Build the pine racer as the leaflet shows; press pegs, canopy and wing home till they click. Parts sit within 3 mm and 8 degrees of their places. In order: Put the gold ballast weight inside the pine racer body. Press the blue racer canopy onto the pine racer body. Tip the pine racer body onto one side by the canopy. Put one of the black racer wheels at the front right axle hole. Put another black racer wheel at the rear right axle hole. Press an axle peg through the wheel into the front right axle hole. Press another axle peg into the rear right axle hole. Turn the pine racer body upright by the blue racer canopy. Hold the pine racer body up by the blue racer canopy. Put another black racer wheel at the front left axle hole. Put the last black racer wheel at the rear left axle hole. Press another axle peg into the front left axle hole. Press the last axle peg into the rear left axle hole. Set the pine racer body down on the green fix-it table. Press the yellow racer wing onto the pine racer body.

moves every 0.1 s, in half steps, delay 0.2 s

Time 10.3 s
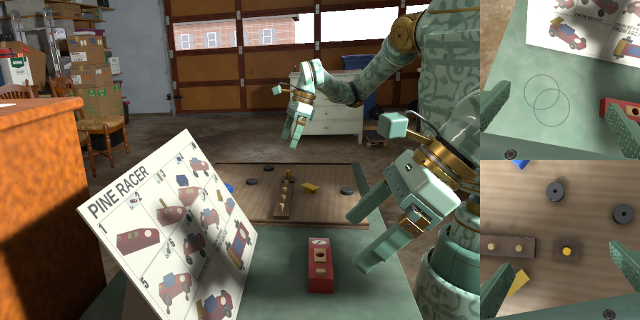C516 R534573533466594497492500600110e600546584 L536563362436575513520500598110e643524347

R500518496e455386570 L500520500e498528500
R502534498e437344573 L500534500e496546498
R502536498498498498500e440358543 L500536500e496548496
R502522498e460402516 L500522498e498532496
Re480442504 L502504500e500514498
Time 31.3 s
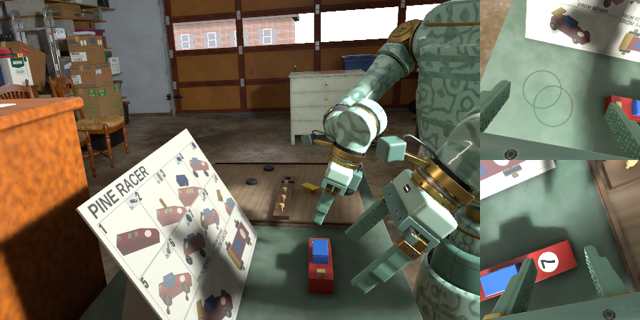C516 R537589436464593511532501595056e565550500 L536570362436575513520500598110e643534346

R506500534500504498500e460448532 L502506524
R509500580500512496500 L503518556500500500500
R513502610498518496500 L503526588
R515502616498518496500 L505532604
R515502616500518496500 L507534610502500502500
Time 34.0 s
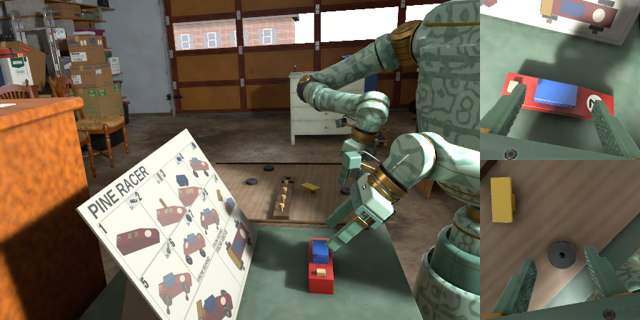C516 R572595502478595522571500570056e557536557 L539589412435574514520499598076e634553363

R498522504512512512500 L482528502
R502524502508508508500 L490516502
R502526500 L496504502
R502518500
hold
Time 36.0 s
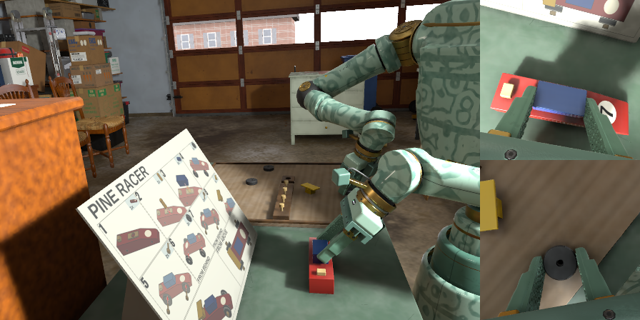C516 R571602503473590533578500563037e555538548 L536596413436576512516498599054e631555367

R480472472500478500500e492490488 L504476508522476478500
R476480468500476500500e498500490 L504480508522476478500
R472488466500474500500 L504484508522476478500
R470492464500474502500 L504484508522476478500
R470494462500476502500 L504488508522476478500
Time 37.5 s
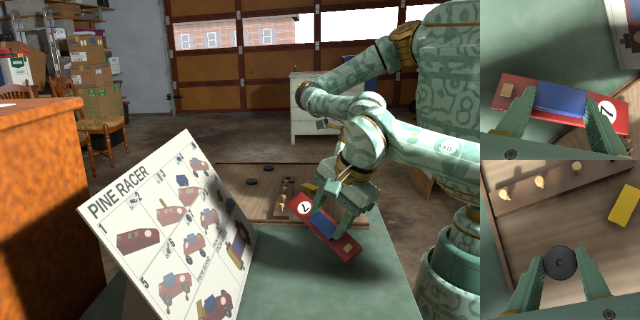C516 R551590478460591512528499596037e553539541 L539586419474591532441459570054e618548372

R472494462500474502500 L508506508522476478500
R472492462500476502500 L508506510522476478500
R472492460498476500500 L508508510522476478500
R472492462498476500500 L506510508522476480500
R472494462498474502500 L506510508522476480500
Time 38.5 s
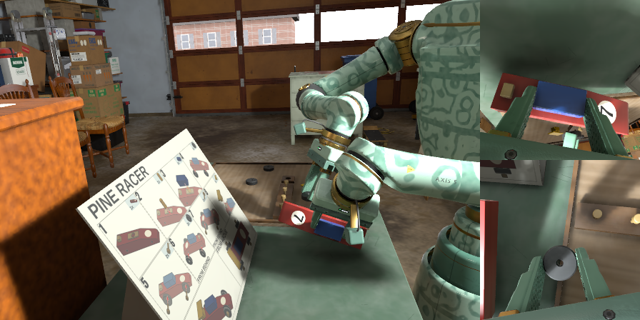C516 R536587458458591493484500599037e553540533 L542592423490580559406473520054e618550374

R500496454500476502500 L508522510522474480500
R496500456500474500500 L510526508522476478500
R490504458498474500500 L508526508520478480500
R484508460498476500500 L506524508514484486500
R482512462498476502500 L504522506508490492510
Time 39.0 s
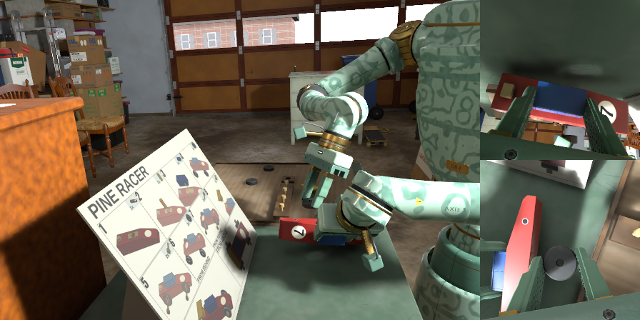C516 R534587446461591485462499592037e552540526 L544598425490569571401492494054e621554376

R484512468498480502500 L502512502504496498509
R488508476500484500500
R494504486500492500500
hold
hold
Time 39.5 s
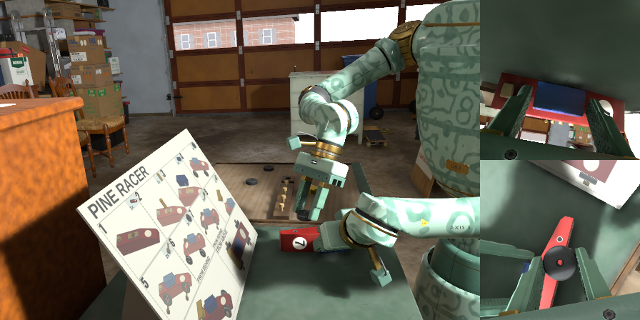C516 R530589437465591477445500583037e553540522 L545602427488565575401500485063e623557377

hold
hold
hold
R480514492502500498500
R462526484504500498500
R468524486
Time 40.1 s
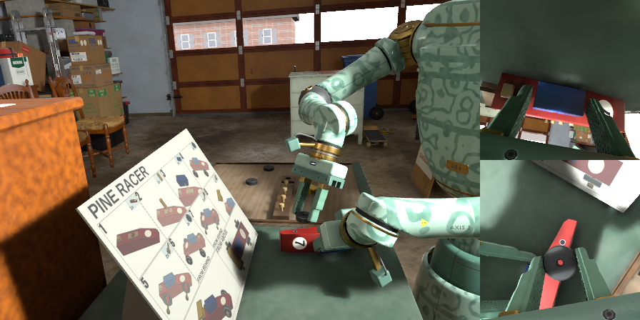C516 R529590436465591476444500583037e553540521 L545602427488565575401499485063e623557377

R488516494
R500510500
R502508502500500500510
hold
hold
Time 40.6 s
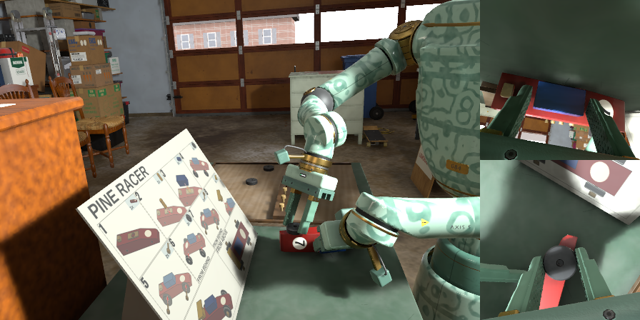C516 R524595434466591478444499583037e554541517 L545602427488565575401499485063e623557377

R500500500
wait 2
R500474500
R496454506500500500509
R472452530500504500500
R443466557500508500500
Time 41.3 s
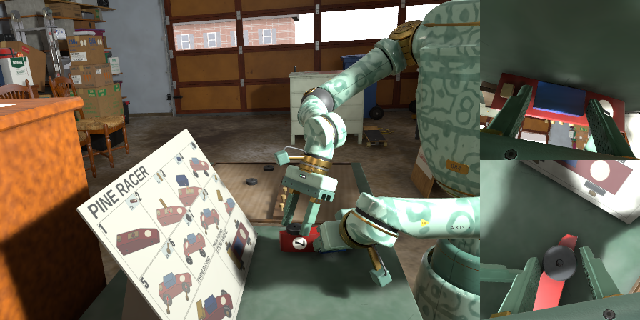C516 R524594434466591478444499583047e553541517 L545602427488565575401499485063e623557377

R423484575498510502500
R419496581498508502500
R417504581500508502500
R417506581500510502500
R417508583498510502500
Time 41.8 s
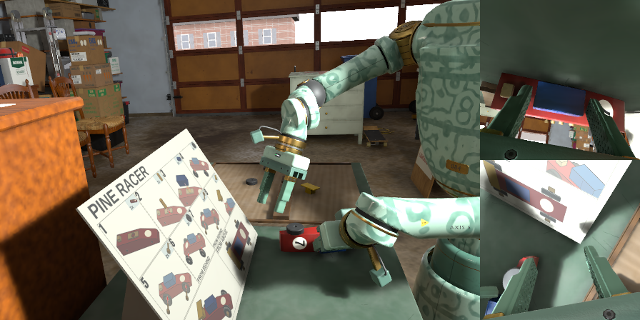C516 R510587449464591479449499586056e550536529 L545602427488565575401499485063e623557377

R419508583498510502500
R417508583500510502500
R417508581500510502500
R417512581498510502500
R421516579498508502500
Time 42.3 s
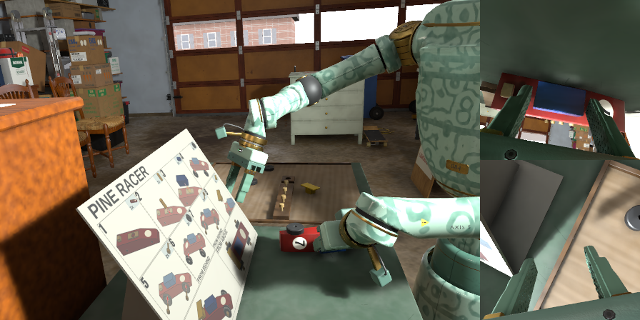C516 R488589471461590482457499590056e551534540 L545602427488565575401499485063e623557377

R427520573500508502500
R441522559500508502500
R466514534
hold
hold
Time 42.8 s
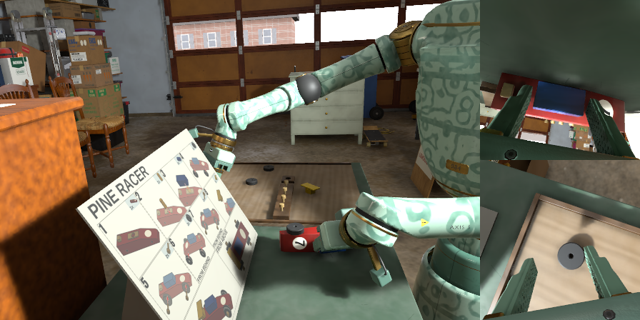C516 R469594491460590484464500593056e550533540 L545602427488565575401499485063e623557377

hold
R502500500
hold
hold
R502500498
hold
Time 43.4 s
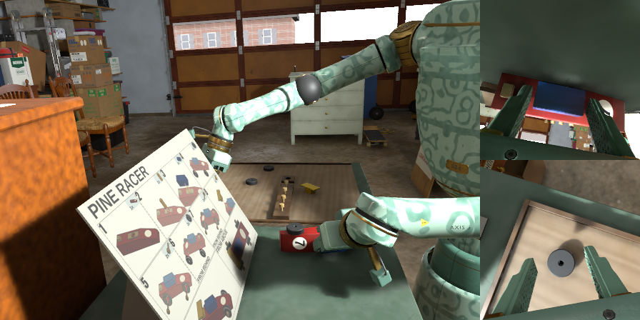C516 R468595492459590484464500593056e550534540 L545602427488565575401499485063e623557377

hold
hold
R504520500500500500492
R506540498
R506542498
R502530500
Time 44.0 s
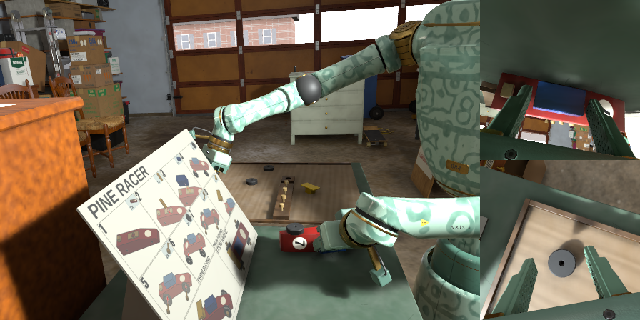C516 R468596492459590484464500593056e551534539 L545602427488565575401499485063e623557377

R502518500
hold
hold
R500498502500500500460
R500498502500500500460
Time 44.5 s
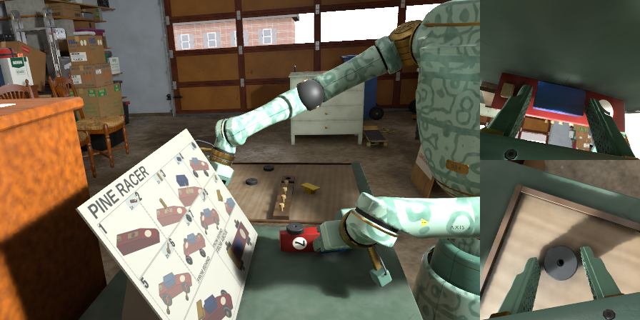C516 R469604492459590484464500593048e552537537 L545602427488565575401499485063e623557377

R500498500500500500490
R500498500500500500490
R502498500500500500490
hold
hold
hold
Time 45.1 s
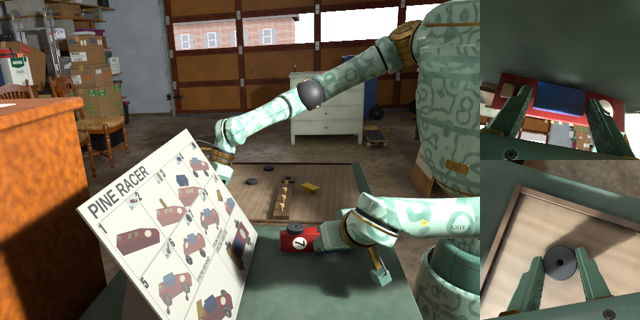C516 R469604492459590484464500593036e551537537 L545602427488565575401499485063e623557377

R500474500
R506452498
R534440484500496500500
R566446467500490500500
R588462455500488500500
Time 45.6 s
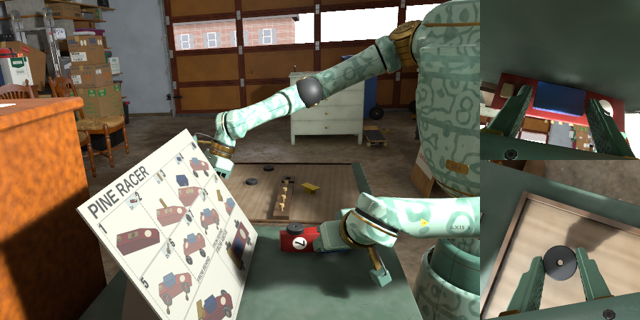C516 R470597491459590484464500593036e551536539 L545602427488565575401499485063e623557377

R600478449500486498500
R605486445500486498500
R605488445500488498500
R605490447500488498500
R605490445500488498500
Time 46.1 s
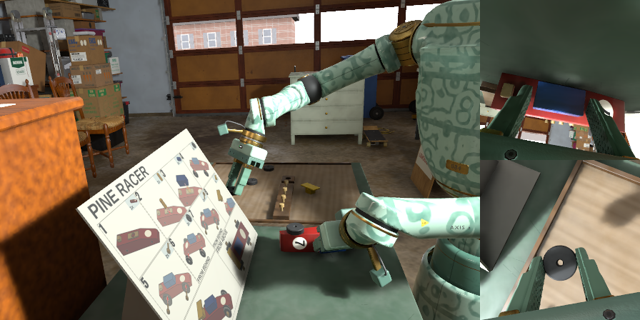C516 R493589478460589480454499589036e553535550 L545602427488565575401499485063e623557377

R605492445500486498500
R607492445500486498500
R607494445500488498500
R607496445500488498500
R605496445500488500500
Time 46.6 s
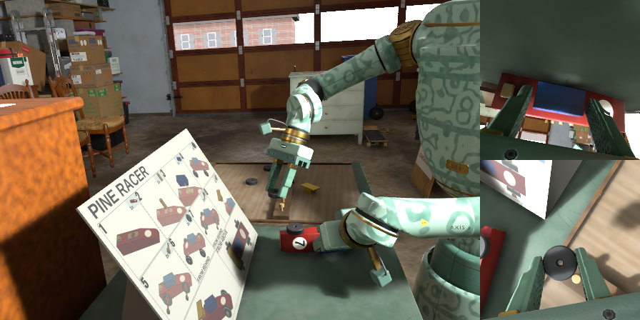C516 R519587464463590476444500583036e554538548 L545602427488565575401499485063e623557377

R605496445500488500500
R605500445500488498500
R601506447500488498500
R590514453500488500500
R576520461500490500500
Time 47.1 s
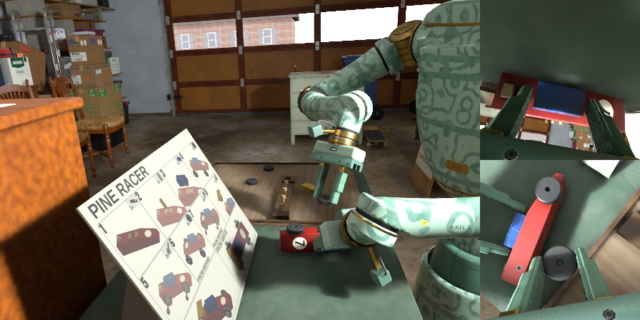C516 R546587449466590472436500577036e554542537 L545602427488565575401499485063e623557377

R546514478
hold
R502500500498498500500
hold
hold
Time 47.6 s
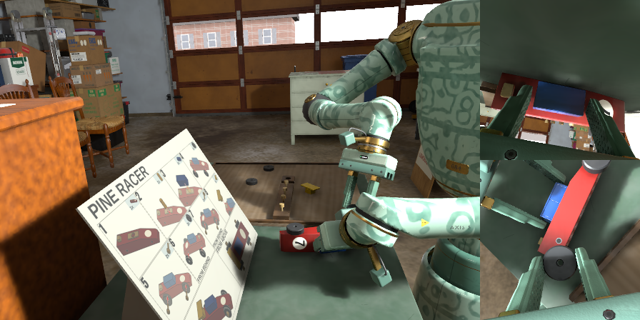C516 R559590442468590470432500573036e556547527 L545602427488565575401499485063e623557377

R482510482502500500500
R466522466
R474522472502500502500
R490516490
R500512502
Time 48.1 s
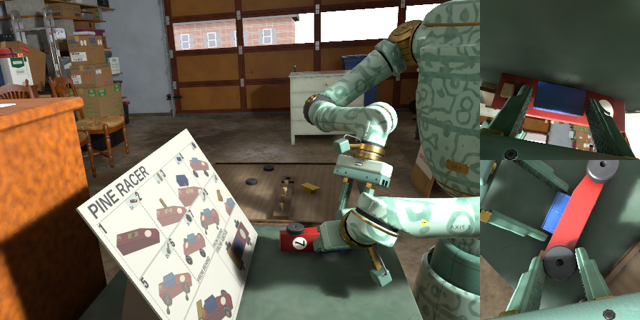C516 R554593437468590471431499573036e557547524 L545602426488565575401499485063e623557377

R500508502500500500510
hold
hold
hold
hold
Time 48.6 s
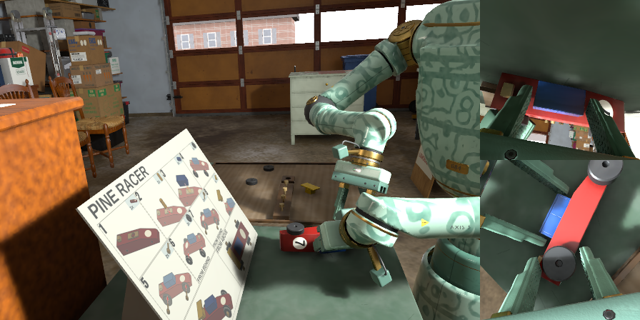C516 R554595437467590471431498573046e557548523 L545602427488565575401499485063e623557377

hold
R502478500
R498456504502500498484
R480452522510504490500
R462464546518506478500
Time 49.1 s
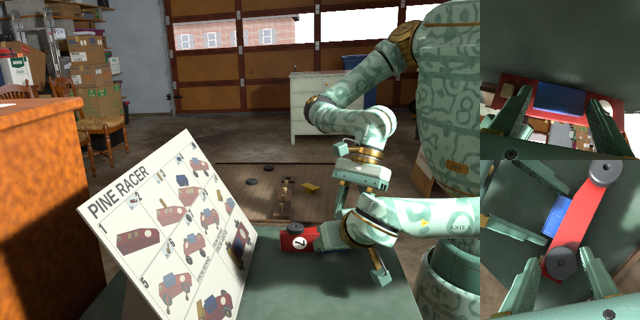C516 R554593437467590471431499573044e557548523 L545602427488565575401499485063e623557377

R447476560524506472500
R439490565524506472500
R431496569522506476500
R427498573516508480500
R423500575514508484500
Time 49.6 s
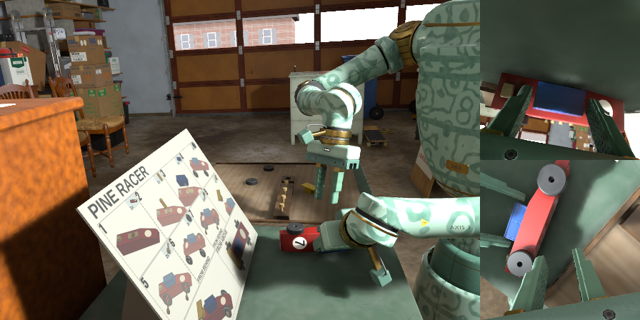C516 R542586450485598488435500576030e551537528 L545602426488565575401499485063e623557377

R423508575512506488500
R431514567510506490500
R443520555508504492500
R468514532504502494500
hold
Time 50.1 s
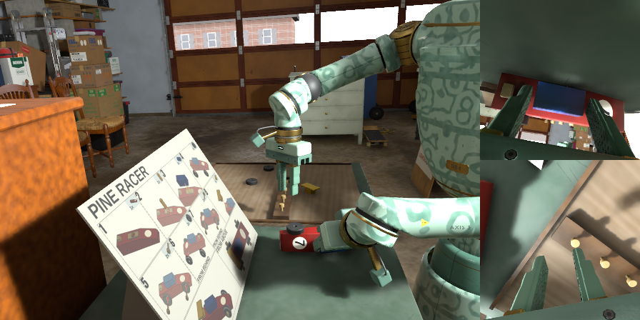C516 R524588469498600499440500580030e549532537 L545602427488565575401499485063e623557377

hold
hold
R502522500500500502495
R504542500
R504544500
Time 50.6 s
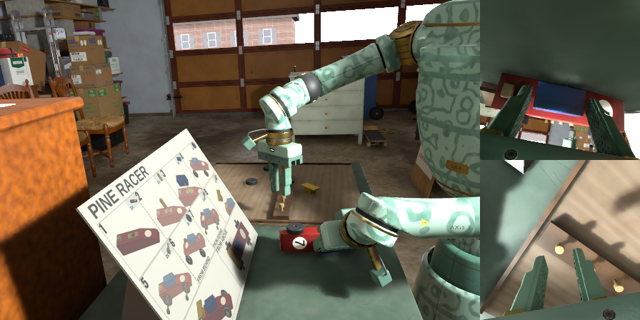C516 R521589472500600500440500580030e550532538 L545602426488565575401499485063e623557377

R502532500
R502516500
R502506500
hold
R500498500500502500475
